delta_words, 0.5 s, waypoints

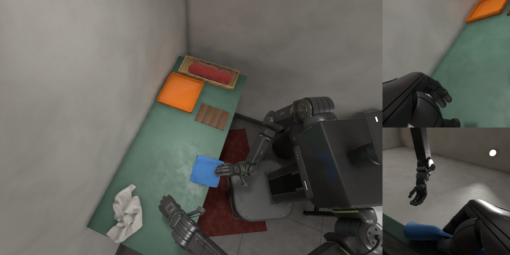R 127 977 155, -97 17 -16, -17 -99 -3, 1, tips 10 31 105, 14 44 106, 1 44 107, -10 42 103, -23 40 92. L -78 841 16, 1 100 0, 69 0 -72, 27, tips 13 -20 104, 18 -59 105, 4 -59 105, -11 -59 102, -24 -60 92. Base. Camera 1783, 0 92 39, 100 1 0

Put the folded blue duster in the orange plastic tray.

R left 2 up 15 tipnear 1 tipright 3 close 1t505524490i502485493m502490495r500496498l500499500 L right 0 tipaway 0t500500500i500500500m500499500r500500500l500500500 B500500500
